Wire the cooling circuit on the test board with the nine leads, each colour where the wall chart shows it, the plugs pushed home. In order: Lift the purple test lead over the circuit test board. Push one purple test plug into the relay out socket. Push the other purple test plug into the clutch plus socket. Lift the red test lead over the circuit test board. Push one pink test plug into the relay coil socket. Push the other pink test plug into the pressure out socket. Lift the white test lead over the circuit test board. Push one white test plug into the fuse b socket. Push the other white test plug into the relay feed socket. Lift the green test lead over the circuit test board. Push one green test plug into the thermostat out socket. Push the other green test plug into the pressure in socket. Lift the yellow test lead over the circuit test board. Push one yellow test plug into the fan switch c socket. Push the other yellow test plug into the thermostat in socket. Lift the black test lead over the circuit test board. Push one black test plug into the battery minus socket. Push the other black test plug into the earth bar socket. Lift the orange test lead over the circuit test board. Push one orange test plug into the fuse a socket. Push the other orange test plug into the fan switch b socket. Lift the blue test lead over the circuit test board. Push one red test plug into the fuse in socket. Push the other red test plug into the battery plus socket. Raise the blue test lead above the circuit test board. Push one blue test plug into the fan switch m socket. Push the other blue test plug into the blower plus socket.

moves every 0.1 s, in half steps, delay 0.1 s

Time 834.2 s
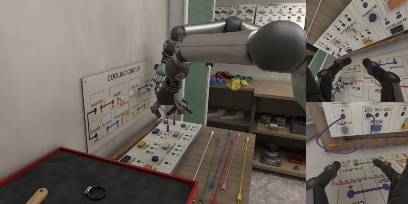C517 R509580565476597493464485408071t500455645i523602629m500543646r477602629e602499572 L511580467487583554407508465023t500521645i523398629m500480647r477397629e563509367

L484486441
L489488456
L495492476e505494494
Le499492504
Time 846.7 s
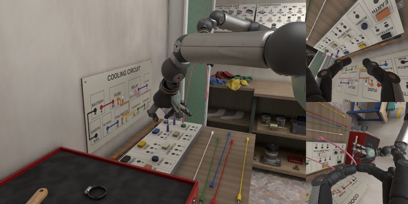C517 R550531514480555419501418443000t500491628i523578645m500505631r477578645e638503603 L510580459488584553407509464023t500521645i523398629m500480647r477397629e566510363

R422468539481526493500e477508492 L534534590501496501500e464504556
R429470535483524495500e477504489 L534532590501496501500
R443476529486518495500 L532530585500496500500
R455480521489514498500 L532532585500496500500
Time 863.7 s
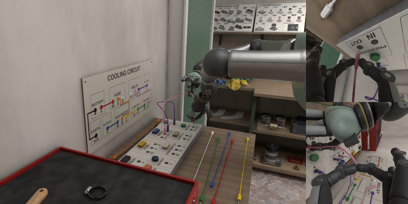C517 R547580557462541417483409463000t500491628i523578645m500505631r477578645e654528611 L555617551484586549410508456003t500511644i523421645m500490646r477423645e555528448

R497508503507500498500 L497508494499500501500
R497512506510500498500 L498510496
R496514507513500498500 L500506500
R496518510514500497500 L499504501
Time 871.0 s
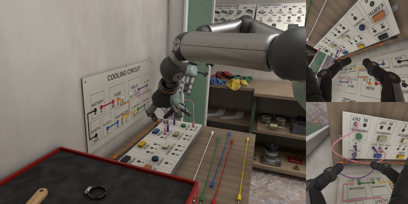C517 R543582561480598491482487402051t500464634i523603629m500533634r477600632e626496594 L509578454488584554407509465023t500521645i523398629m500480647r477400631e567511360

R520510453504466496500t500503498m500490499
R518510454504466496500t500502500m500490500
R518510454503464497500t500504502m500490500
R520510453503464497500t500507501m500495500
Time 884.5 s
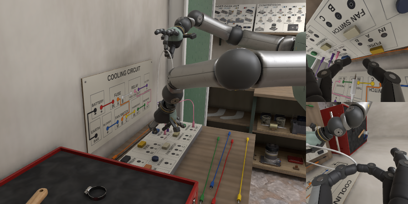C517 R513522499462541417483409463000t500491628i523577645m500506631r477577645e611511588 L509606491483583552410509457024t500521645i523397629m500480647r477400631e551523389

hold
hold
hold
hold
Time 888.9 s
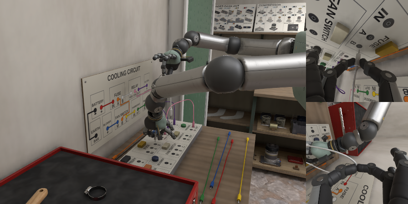C517 R511546499462541417483409463000t500491628i523577645m500506631r477577645e611524589 L504616500501583556401508491003t500512644i523419644m500491646r477419644e548529404

R501504499 L503504497
R503508497 L504508496499500499500
R504510498 L503510497e498498514
R503508500 L503508503e496502516
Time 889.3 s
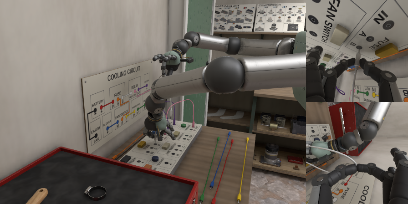C517 R511547499462541417483409463000t500491628i523577645m500506631r477577645e611524589 L504618499502583556401509490003t500512644i523421645m500491646r477419644e548529404

R503506500 L502506504e498506514
R503504500 L503504503
R503506500 L503504500
R503504500 L503504497
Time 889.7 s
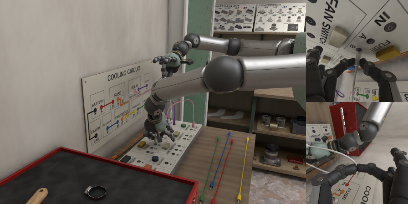C517 R511549499462541417483409463000t500491628i523577645m500506631r477577645e611526589 L504619500502583556401509490003t500512644i523421645m500491646r477419644e548529406

R503506500 L501508496
R501510499e497496497 L503512497
R501512499e497498497 L503516497
R501508499e494508497 L501518496
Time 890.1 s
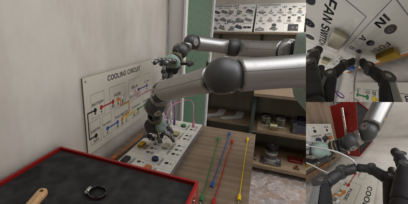C517 R511551499462541417483409463000t500491628i523577645m500506631r477577645e611526589 L504621500502583556401509491003t500512644i523421645m500491646r477419644e548530406

R501504499e496506496 L501518496
L503522494
L503524494
L503526494
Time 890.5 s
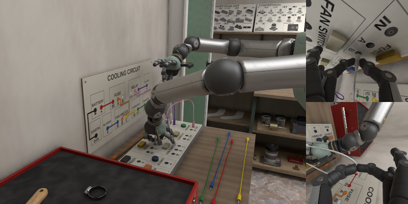C517 R511552499462541417483409463000t500491628i523577645m500506631r477577645e611526589 L504622500502583556401509491003t500512643i523421645m500491646r477419644e548531406

L503520494
L503518494
L503510494
L504502496
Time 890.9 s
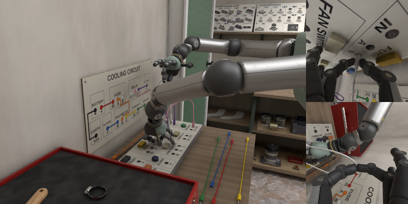C517 R511552499462541417483409463000t500491628i523577645m500506631r477577645e611526589 L504623500502582557401508491003t500512643i523421645m500491646r477419644e548532406

L503498497
L503494497
hold
L503498497
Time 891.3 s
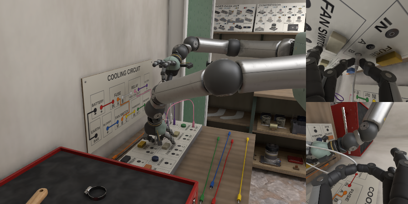C517 R511553499462541417483409463000t500491628i523577645m500506631r477577645e611526589 L504623500502583556401509491003t500512643i523421645m500491646r477419644e548531406

R504498498
hold
hold
Lt500482492i500501500m500528484
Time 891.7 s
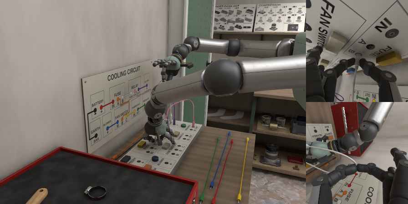C517 R511552499462541417483409463000t500491628i523577645m500506631r477577645e611526589 L504623500502583556401509490004t500513644i523422645m500491646r477419644e548531406

Lt500494498m500510496
Lt500501500i500499500m500500501
Li500499500m500499500
hold
Lt500500499m500500499
Lt500503499m500498499
Lt500508500i500492496m500492499r500493496
Lt500509501i500486492m500490499r500488492
Lt500506501i500486492m500493500r500487492
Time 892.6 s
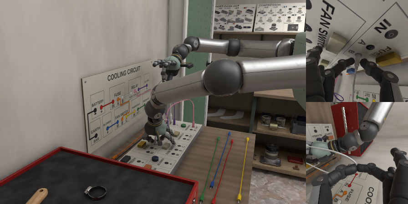C517 R511552499462541417483409463000t500491628i523577645m500506631r477577645e611526589 L504623499502583556401509490013t500517644i523420644m500486646r477418644e548531406

Lt500502501i500487491r500487491
L501498499i500490492m500500501r500490492
L501496493i500493494
R500498500 L503488473500498500500i500495495r500496496
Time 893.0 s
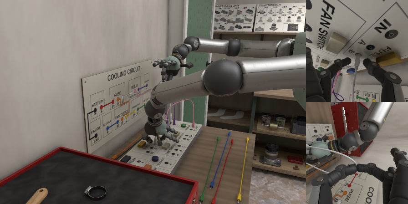C517 R511552499462541417483409463000t500491628i523577645m500506631r477577645e611526589 L504623499502583556401509490025t500522645i523403634m500480646r477402633e548531406

R497498503 L511478450500496500500i500497497
L534468438500486500500r500496496
L558462439500474500500
L572460447500468500500
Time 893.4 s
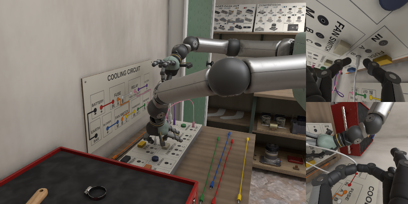C517 R510553500462541417483409463000t500491628i523577645m500506631r477577645e611526589 L507619491499583556402509485024t500522645i523398629m500480647r477402633e550529394

L574464457499468499500r500493494e528484427
R501498501 L560462474499472499500
L541458495500476500500r500496496
L516466515500488500500
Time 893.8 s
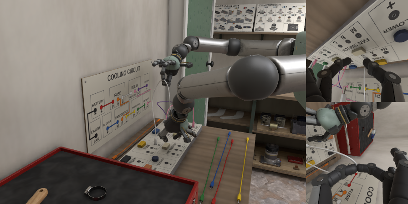C517 R511552499462541417483409463000t500491628i523577645m500506631r477577645e611526589 L521610481486583554408509462024t500522645i523398629m500480647r477398630e556525376

L498474526499496499500
L495484520
L499494507
hold
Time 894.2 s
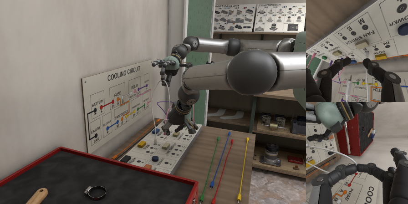C517 R510552499462541417483409463000t500491628i523577645m500506631r477577645e611526589 L522605485483584552410509457024t500522645i523398629m500480647r477398629e555523379

hold
hold
hold
L503476511500496500500
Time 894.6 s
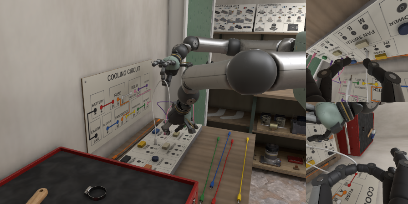C517 R510552499462541417483409463000t500491628i523577645m500506631r477577645e611526589 L522605485483584552410509457024t500522645i523398629m500480647r477398629e555523379

L505452521500490500500
L502442530500488500500
L498446534500490500500e490470534
L493460534
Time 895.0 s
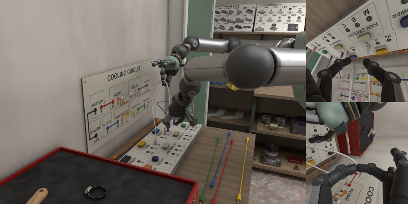C517 R510552499462541417483409463000t500491628i523577645m500506631r477577645e611526589 L522597488480583551413509452024t500522645i523398629m500480647r477398629e554519381

L490478529
L492490517
hold
hold
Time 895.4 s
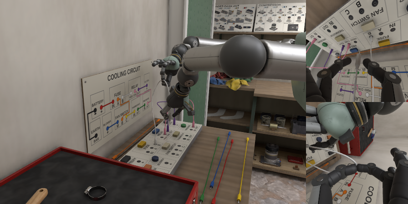C517 R510552500462541417483409463000t500491628i523577645m500506631r477577645e611526589 L520591495479584551414509450024t500522645i523398629m500480647r477398629e552516387

L504498498
hold
hold
L501498499t500499500m500502500
L500498497500498500500t500495500m500506500
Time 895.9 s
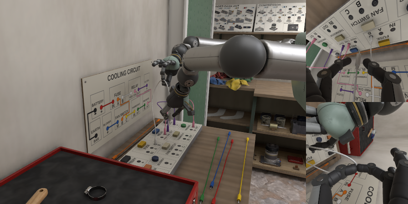C517 R510552499462541417483409463000t500491628i523577645m500506631r477577645e611526589 L520591494479583551414509450024t500522645i523398629m500480647r477398629e552516387

L500498497
Lt500495500m500506500
Lt500495500m500506500
L503500500t500495500m500506500
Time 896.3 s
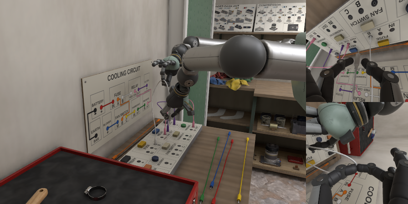C517 R510552499462541417483409463000t500491628i523577645m500506631r477577645e611526589 L520591494479583551414509449014t500518645i523398629m500486647r477398629e552516387

Lt500495500m500506499
R503500503 L500502503499502501500t500499500m500502499
R498516520 L495514520499512501500t500491496i500501501m500516492r500502502
R489534541 L489526541497522500500t500482491i500503503m500529483r500504504
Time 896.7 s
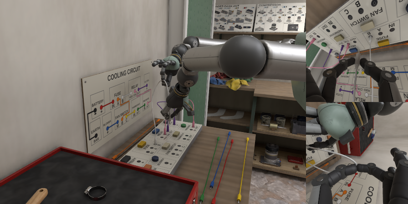C517 R510552500462541417483409463000t500491628i523577645m500506631r477577645e611526589 L520592494479584551414509449007t500514645i523398629m500489647r477398629e552516388

R483546556 L482536557496528499500t500475486i500506505m500537475r500506505
R482552566 L479540566496532499500t500476487i500506505m500535477r500506505
R484550567 L482544566496534499500i500506505m500535477r500506505
R484548564 L484546564494534500500i500507505r500506505
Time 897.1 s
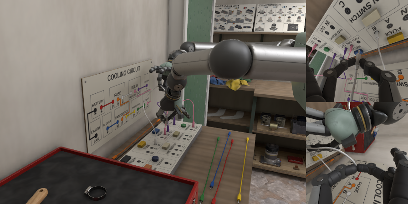C517 R507562511462541417483409463000t500491628i523577645m500506631r477577645e612530590 L516600506490585551406508467004t500513644i523403633m500491646r477403634e549519401

R486550550 L486548553496528502500i500507505r500507505
R491552536 L490550537499520501500i500507504
R498548517500500500500 L493548519500510500500i500507504
R501540501 L499540504i500507504r500504502e499520527
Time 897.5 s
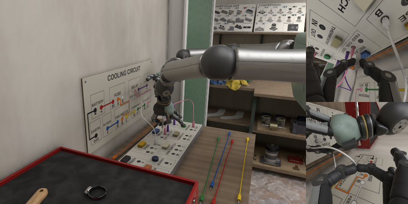C517 R503573523462541417483409463000t500491628i523577645m500506631r477577645e611533589 L512611518501587549401508488003t500513644i523411639m500491646r477410639e548524419

R501520496 L503520497i500507504r500504502
R503506497 Li500507504r500505503
L503498497i500506503r500505503
hold
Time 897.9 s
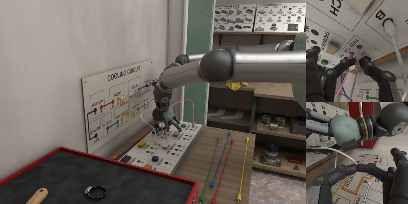C517 R503579523462541417483409463000t500491628i523577645m500506631r477577645e610536588 L512616518502587549401508489003t500513644i523419644m500491646r477415642e548527422

hold
R499502499504500498500 L501502496497500500500
R496508499507500498500 L501504493494500500500
R493512499510500498500 L501506496496500499500
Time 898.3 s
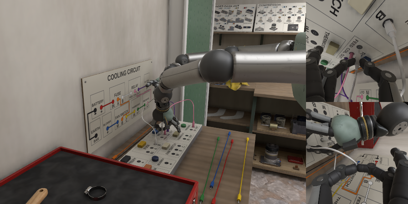C517 R503580524462542417483409462000t500491628i523577645m500506631r477577645e610535588 L512617518502587549401508489003t500513644i523422645m500491646r477418644e548527422

R493518499511500497500 L500508500
R490518499514500497500 L501508501
R489522500515502495500 L501504501
R490522499517502497500 L503504500
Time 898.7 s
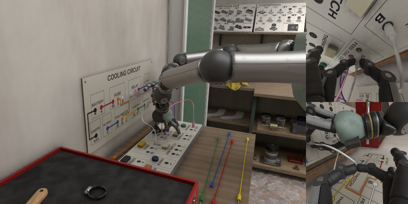C517 R501584524463549421481413454000t500491628i523577645m500506631r477577645e607533584 L512619518502588547401508489003t500513644i523422645m500491646r477419644e548527424

R489524500517502497500 L503504497
R487524499517500497500 L501506496
R487524499517500497500 L501510496
R487522499517502497500 L503514494
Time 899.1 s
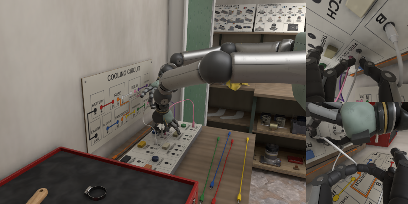C517 R498590524464560428478420444000t500491628i523577645m500506631r477577645e602530579 L512620518502588547401508489003t500513644i523422645m500491646r477419644e548528425

R489524500517502497500 L503518494
R489524500514500497500 L501518496
R489522500514500497500 L503520494
R490520499514502497500 L501522493
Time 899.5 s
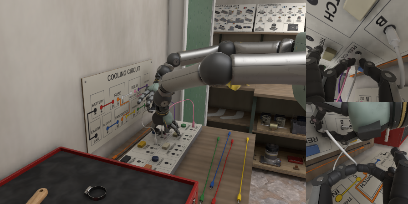C517 R495595525466568436476427436000t500491628i523577645m500506631r477577645e597529573 L512622518502588548401508489003t500512644i523422645m500491646r477419644e548529425

R490518499513502498500 L501524493
R492518500510500498500 L501518496
R493514502510500498500 L503516494
R494512500510500498500 L503508497
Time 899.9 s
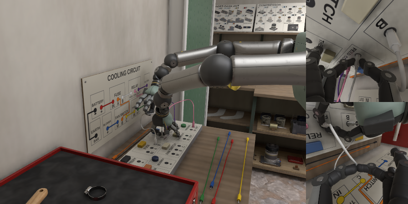C517 R492600525467575442474434430000t500491628i523577645m500506631r477577645e593528566 L512623518502588548401508489003t500512643i523422645m500491646r477419644e548530425

R496510499507502498500 L503500497
R496510499507502498500 L503496497
R497506500507500498500 L501492499
R503500497 L501494499
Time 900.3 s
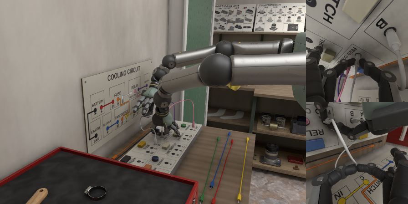C517 R490603526467578447473439426000t500491628i523577645m500506631r477577645e591528562 L512623518502588547401509489003t500512644i523422645m500491646r477419644e548530425

L501496499
R504498498 L501498499
hold
hold
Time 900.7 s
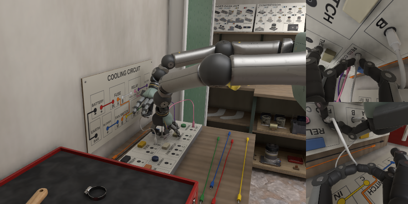C517 R490603526468579448473440425000t500491628i523577645m500506631r477577645e591528561 L512623518502588547401508489003t500512644i523422645m500491646r477419644e548530425

hold
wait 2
R507500498
hold
R504498498
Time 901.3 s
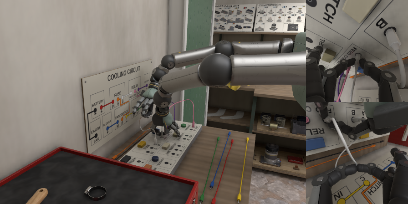C517 R490603525468579448473440425000t500491628i523577645m500506631r477577645e591528561 L512623518502588547401508489003t500512644i523422645m500491646r477419644e548530425

hold
R504498498
Rt500506496m500488492 Lt500478488r500499499
R504498498506500497500t500499504i500507497m500497501r500507497 Lt500485492i500494497m500526484r500494496
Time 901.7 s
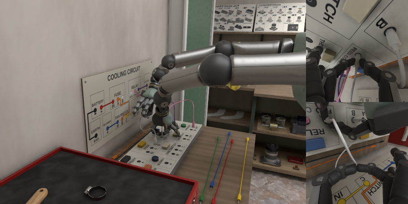C517 R490603525468579448473440425000t500491628i523577645m500506631r477577645e591528561 L512623518502588547401508489003t500512644i523422645m500491646r477419644e548530425

R503496497514502494500t500480514i500514492m500518512r500516491 Lt500498498i500486492m500506495r500488493
R503494494517502494500t500467515i500521487m500531513r500520489 L501498496t500508501i500482490m500491500r500485490
R504494496517502494500t500468512m500536512r500516489e486484459 L501496490t500510502i500484489m500489501r500488491
R504494498518502492500t500479505i500511492r500512491 L501486470t500510501i500487490m500489501
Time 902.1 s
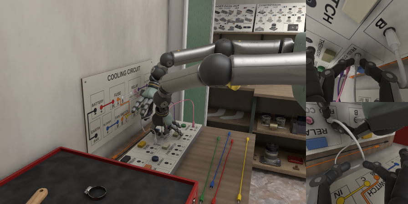C517 R490603525471585456470448420037t500471642i523594636m500526643r477594636e589525557 L511623518502588547401508489011t500515644i523407637m500487645r477406636e548530425

R504492498518502492500i500506495 L500474450t500505501m500494501r500494495
R504494496517502494500t500496499 L499458434m500498500
R506492497517502494500t500498499 L499444428m500501500r500495496
R506492497518502492500m500501500 L498432429t500499500
